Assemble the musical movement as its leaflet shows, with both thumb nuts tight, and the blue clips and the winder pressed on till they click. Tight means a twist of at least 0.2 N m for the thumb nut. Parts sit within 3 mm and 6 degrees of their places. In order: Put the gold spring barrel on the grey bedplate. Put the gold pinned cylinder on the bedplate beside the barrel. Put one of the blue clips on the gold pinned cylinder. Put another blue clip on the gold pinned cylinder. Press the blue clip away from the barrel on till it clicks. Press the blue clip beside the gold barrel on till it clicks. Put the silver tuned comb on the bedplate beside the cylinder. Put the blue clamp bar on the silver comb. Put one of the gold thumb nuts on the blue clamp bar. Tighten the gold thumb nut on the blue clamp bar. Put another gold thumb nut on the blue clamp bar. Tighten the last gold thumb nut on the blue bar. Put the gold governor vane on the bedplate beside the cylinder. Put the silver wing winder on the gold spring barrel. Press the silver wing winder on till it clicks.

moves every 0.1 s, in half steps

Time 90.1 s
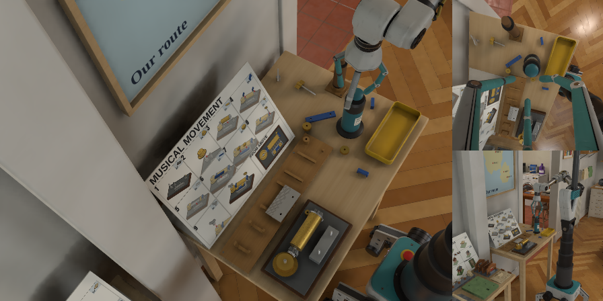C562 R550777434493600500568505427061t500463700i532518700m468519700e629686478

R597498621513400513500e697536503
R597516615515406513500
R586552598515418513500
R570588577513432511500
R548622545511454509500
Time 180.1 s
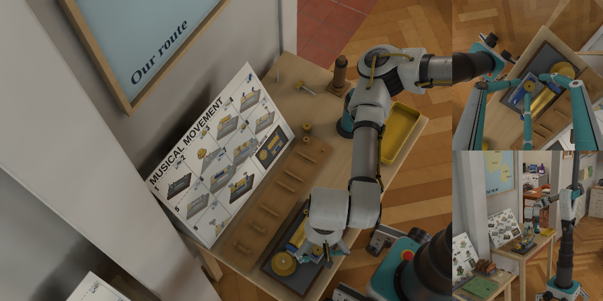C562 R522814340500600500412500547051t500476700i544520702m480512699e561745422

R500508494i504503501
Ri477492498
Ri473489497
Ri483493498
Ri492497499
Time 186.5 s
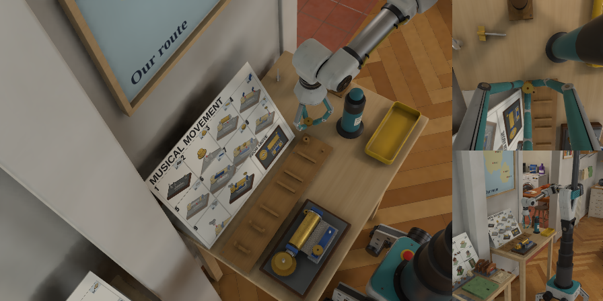C562 R522815432499600500540500408021t500484699i515509699m485509699e603720471

R501434356500394498500e438462477
R502446341502382498500e427470467
R506456339502374500500e423476460
R510466341500372500500e422476456
R516476346500372500500
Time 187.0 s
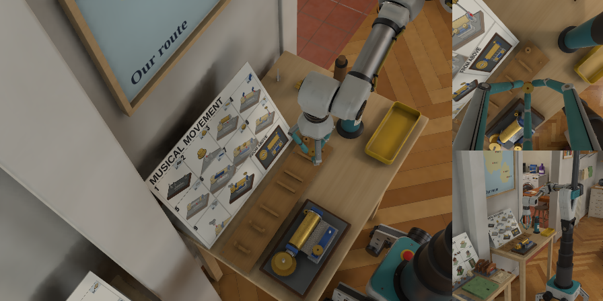C562 R523805401499600500595501469021t500484699i515509699m485509699e588713465

R519482350500372500500
R521488352500370500500
R521492354500370500500
R523496356500370498500
R523498358500372500500
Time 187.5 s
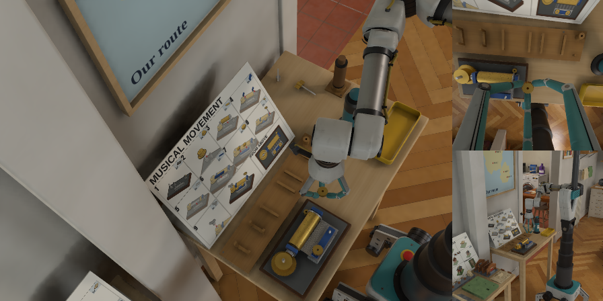C562 R526803375500600500588500548021t500484699i515509699m485509699e571711451

R522504366500378500500
R519512378500390500500
R513528413500420500500
R508540447498454500500
R504536478498480500500
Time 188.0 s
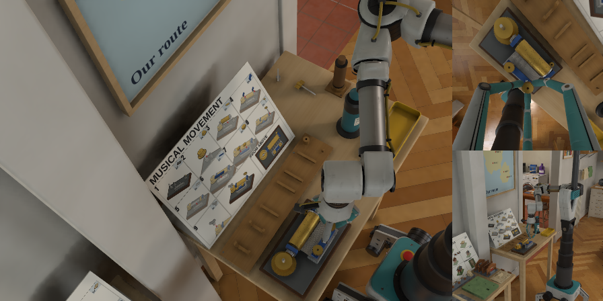C562 R529808352500600500536500593021t500484699i515509699m485509699e559712436

R504522494
hold
hold
hold
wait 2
R500506496
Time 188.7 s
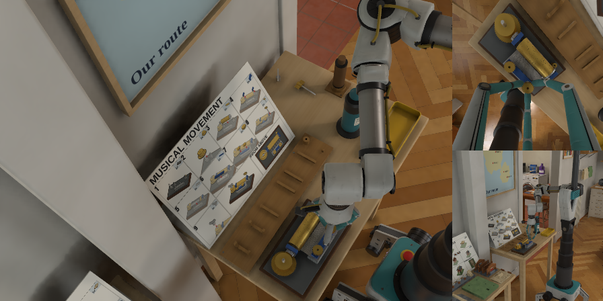C562 R530810352500600500534500594021t500484699i515509699m485509699e559714436

R500514494
R500518494
R500518496
hold
R500506498
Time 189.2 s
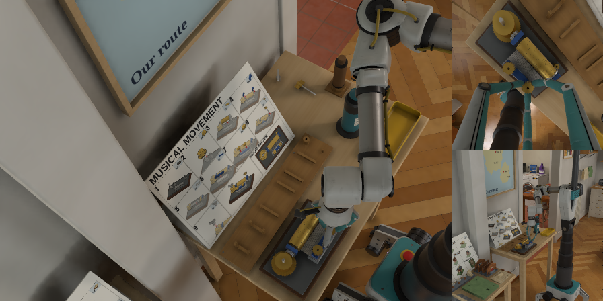C562 R529813352500600500534500594021t500484699i515509699m485509699e559715435

R500502496
hold
hold
Ri482487492m519488492
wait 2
R500504498
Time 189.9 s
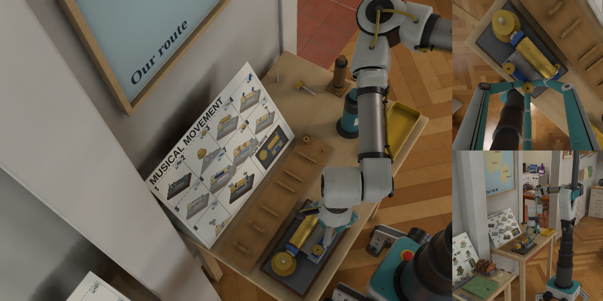C562 R529814352500600500534500594021t500484699i515508699m485508699e559716435

R500506498
R500508498
hold
R500502496
hold
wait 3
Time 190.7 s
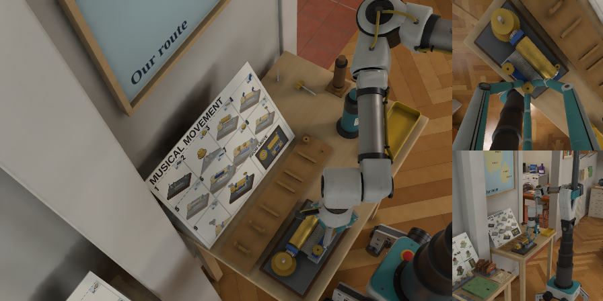C562 R529815352500600500534500594021t500484698i515508699m485508699e559716435

R500502498500532498500
R500502498500566498500
R498502498500606500500
R498500498502630500500
R500500498502646500500
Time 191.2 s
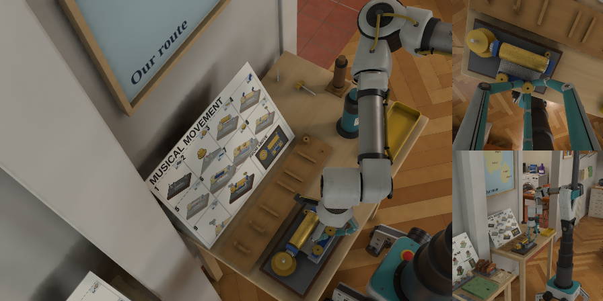C562 R529815352500600500579500561021t500484699i515508699m486509699e560721436

R500500498500652500500i480489492
R500502498500654500500
R500502500500654500500
R500500498502654500500
R500500498502654500500
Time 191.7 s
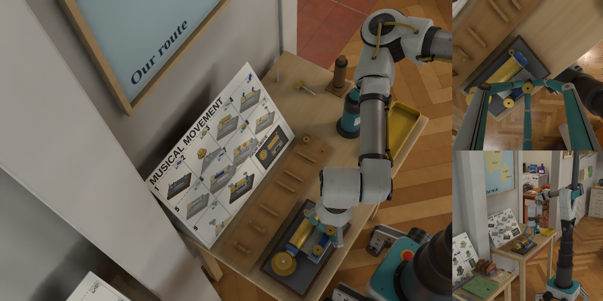C562 R529815352500600500592500460021t500484699i515508699m486509699e564731436

R500500498502654500500
R500500498500652500500
R500500498500652500500
R500500498500652500500
R500500498500652500500
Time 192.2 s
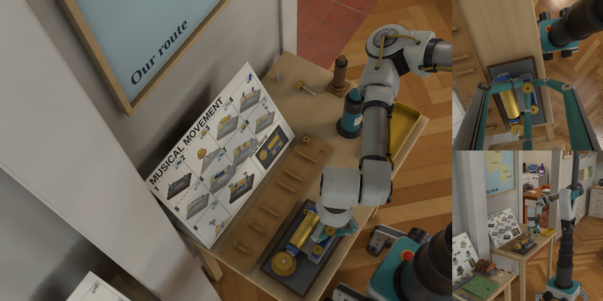C562 R529815352500600500509500400021t500483699i515508699m486509699e568743435

R500500498500652500500
R500500498500652500500e521548486
R500500498502654500500e513532489
R500500496502654500500e504508498
R500500496502652500500e504508498
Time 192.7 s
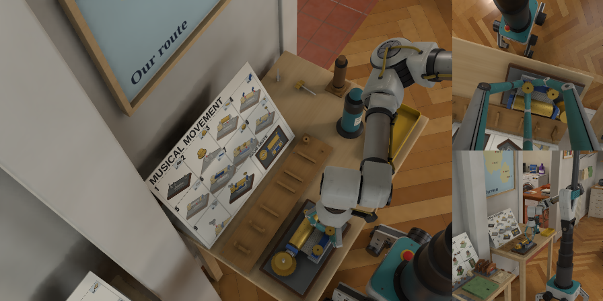C562 R529815352500600500417500444021t500483699i515508699m486508698e572752432

R500500498500652500500e500498502
R500500498500652500500e504504502
R500500498500652500500e502500502
R500500498500652500500e500500502
R500500498500652500500e504506500
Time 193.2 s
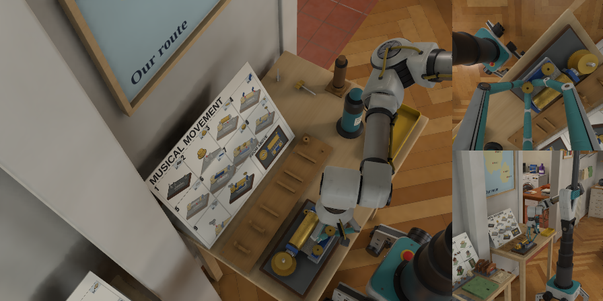C562 R530815352500600500411500545021t500483699i515508699m486508698e572752432

R500500498500650500500e500496504
R498500498500634500500e502502500
R498500498500610500500
R500500498500570500500
Ri481490492
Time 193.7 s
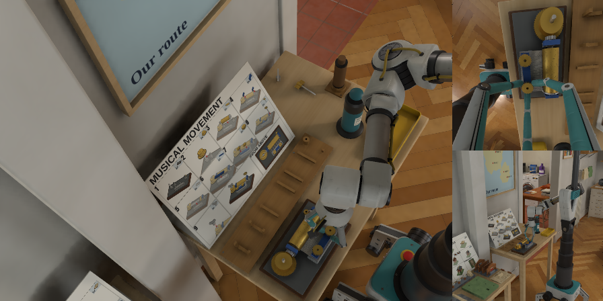C562 R530815352500600499470501595021t500483699i515508699m485508698e573754432

hold
R500500498502504500500
hold
hold
hold
R500500498500496500500t500507498i490495497m510494497
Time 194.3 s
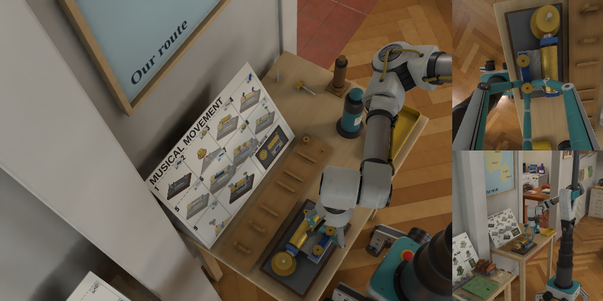C562 R530815352500600500473500596021t500483699i515508699m485508698e573754432

R500500498500492500500t500500501i500500501m500500501
R500500498500486500500t500499500i501500500m499501500
R500500498500476500500t500499500i501501500m499501500
R500500498500454500500t500499499i502501499m499501499
R500498498500428500500t500498500i502501500m498501500e485464513
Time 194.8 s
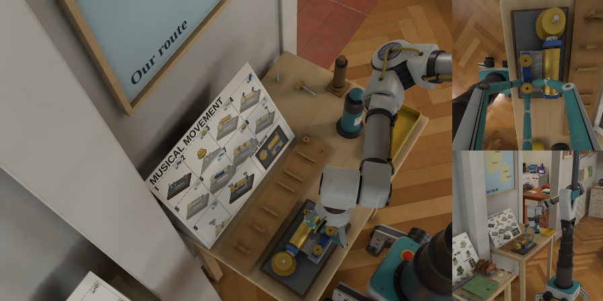C562 R529815352500600500461500592026t500480699i516510699m483509699e572753432

R500498496500396500500t500497500i502501500
R502498496500372500500t500498500
R502498496500358500500i502501500m499501500
R502498498500352500500t500499500m498502500e475436516
R500496498500352500500i502501500
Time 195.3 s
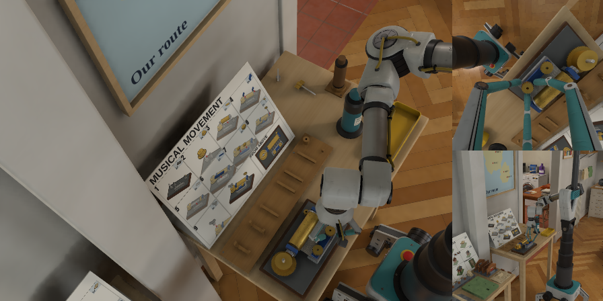C562 R529815352500600500405500531031t500477699i519511699m481510699e568742435

R500498498500352500500
R500498498500352500500
R500498498500350498500
R500498498500350498500e480440502
R500498498500350498500
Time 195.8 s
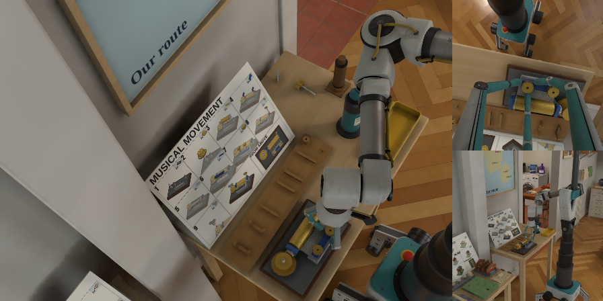C562 R529815352500600500426500433034t500477699i520512699m480511699e563730436

R500498498500350500500
R502498498500350500500
R502498498500350500500
R500498498500350500500
R500498496500350500500
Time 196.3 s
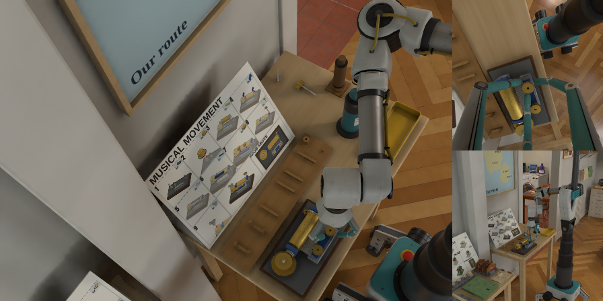C562 R529815352500600500511500401034t500477699i520512699m480511699e560720436

R500498496500350500500
R502498496500350500500e487450491
R500496498500352500500
R500496498500352500500
R500496498500352500500
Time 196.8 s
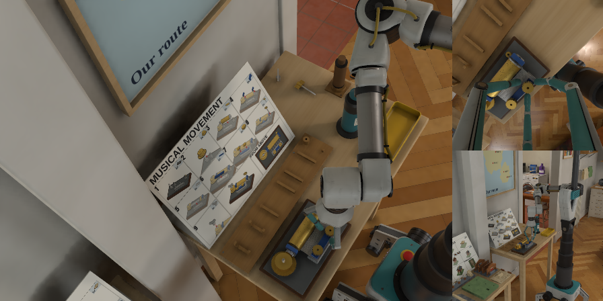C562 R529814352500600500595500469034t500477699i520512699m480511699e558710434

R502498498500350500500
R502498498500350500500
R502498498500350500500
R500498498500354500500
R500498496500370500500
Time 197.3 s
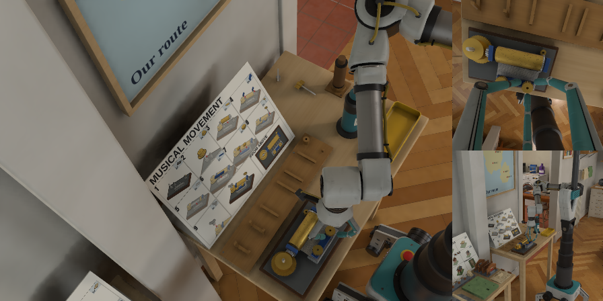C562 R529814352500600500574500567034t500477699i520512699m480511699e556703431

R500498498500394500500
R500498498500432500500
hold
R500498498500488500500
hold
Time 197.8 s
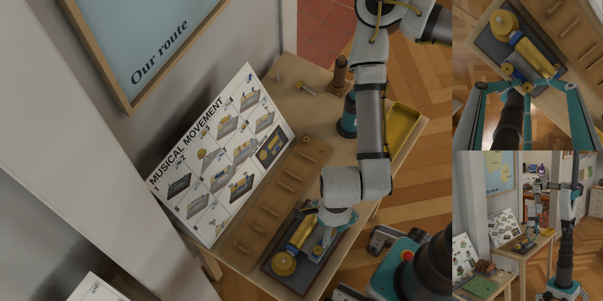C562 R529814352500600500535500594034t500477699i520512699m480511699e555700430

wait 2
Rt500504500i496498500m504498500
Rt500510500i491495500m509495500
Rt500501500i498499500m502499500
Rt500505498i493496497m508496497
R502500498500502500500t500511495i486492494m515491493
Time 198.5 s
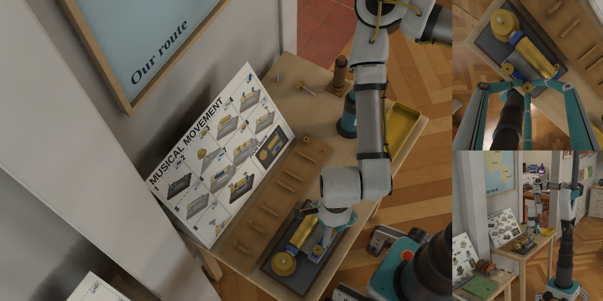C562 R529814352500600500535500594025t500481699i516509699m483510699e555700430

R500500496500508500500t500515495i482490493m519489492
R500498496500534500500
R500498498502566500500t500511497i486493495m514490495e502508506
R502498498502602500500t500508498i489495497m510490496
R502498498502628500500
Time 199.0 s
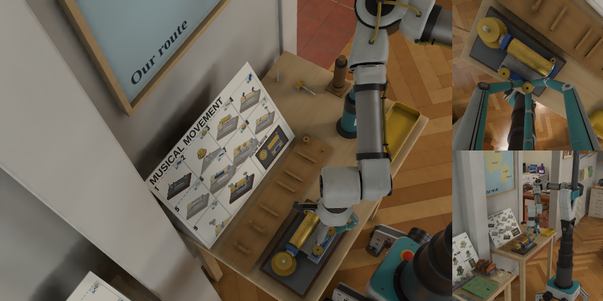C562 R529814352500600500554500584022t500483698i515508698m486510698e555701430

R500498496500644500500
R500498496500650500500i489496496
R500498496500652500500t500510497i487495495m511489495
R500500496500652500500t500511496i485493494m513488494
R500498496502652500500t500513496i483492494m516487494
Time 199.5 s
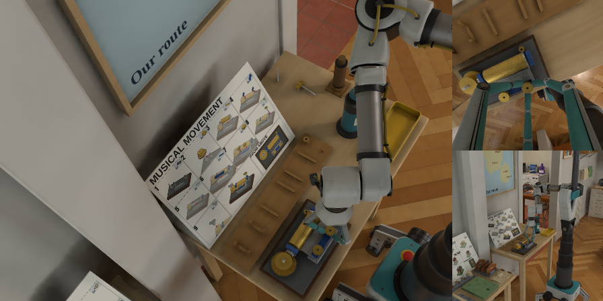C562 R530814352500600500599500489022t500483698i515508698m485509698e557709434

R500498496502652500500i483491493m517486493
R500498496502652500500i482491493e511538509
R500498498500652500500
R500498498500652500500
R500500498500652500500
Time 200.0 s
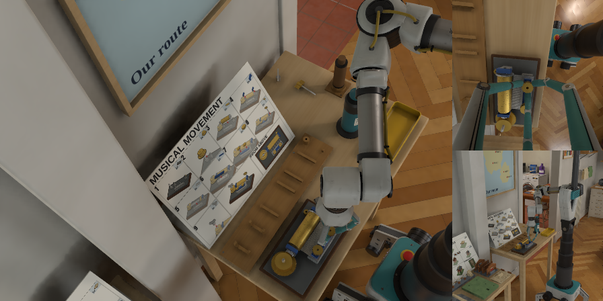C562 R530814352500600500539500408021t500483698i515508698m485509698e560718436

R498498498502652500500
R500498498502652500500
R500498498502652500500e514546505
R500498498500652500500
R500498498500652500500
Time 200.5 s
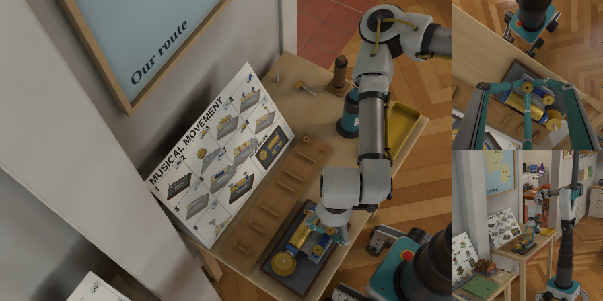C562 R529814352500600500439500421021t500483698i515508698m485508698e563728436

R500498498500652500500
R500498498502652500500
R500498498502652500500e522554498
R500498498502652500500
R500498498500652500500
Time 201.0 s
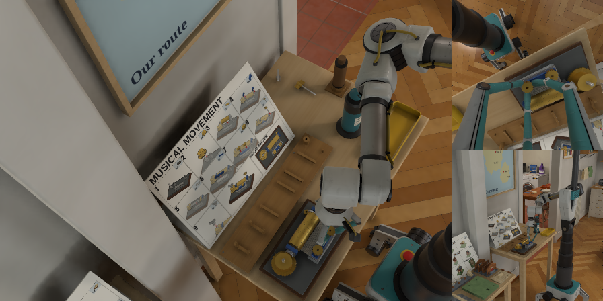C562 R529814352500600500400500505021t500483698i515508698m485508698e567739436

R500500498500652500500
R500498498500650500500e527560488
R502498498502632500500
R502498498502608500500
R502498498502570500500
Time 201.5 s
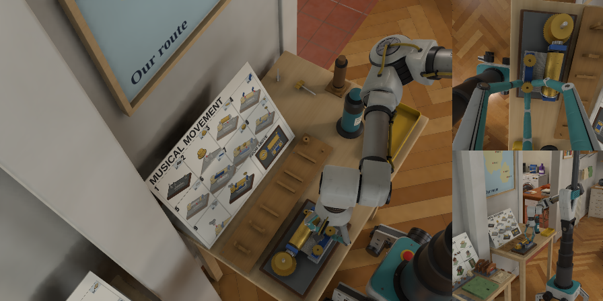C562 R529814352501600500451501587021t500482698i515508698m485508698e572751433

hold
hold
Ri482492493m515487493
hold
hold
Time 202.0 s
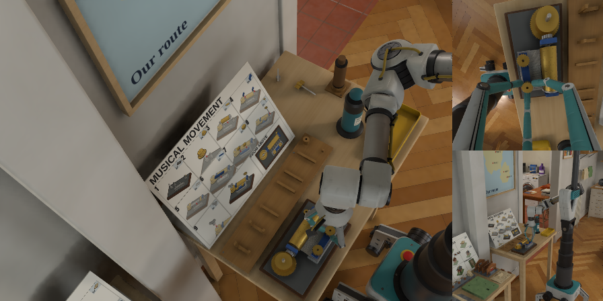C562 R529814352501600500472500596021t500482698i515508698m485508698e572753432

R500498498500496502500t500507498i491496497m508494497
R500498498500492502500t500501500i500499500m501500500
R500498498500486500500t500499500i501500500m499500500
R500498498500476500500t500499500i501501500m499500500
R500500496500454500500t500498500i501501500m498500500
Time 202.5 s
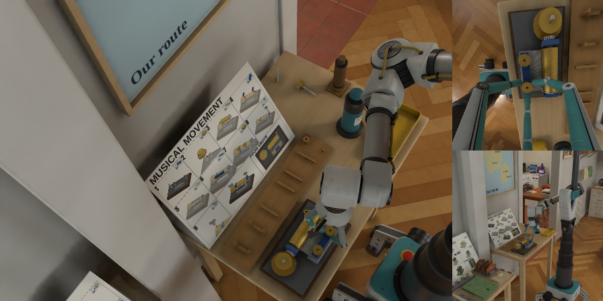C562 R529814352500600500466500594026t500480699i517509699m483509699e572752433

R500500496500428500500i501501500m498501500e485464511
R502500496500398500500
R502498498500374500500t500499500i502502500m498502500
R502498498500358500500t500498500i502502500
R500498498500352500500i502502501
